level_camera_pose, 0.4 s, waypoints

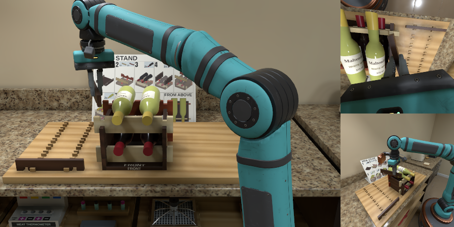R -220 315 1007, 0 100 0, -95 0 -31, 11. Camera 1450, 0 36 93, 100 0 0
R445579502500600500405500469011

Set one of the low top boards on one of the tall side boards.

R451584496500600500400500500000
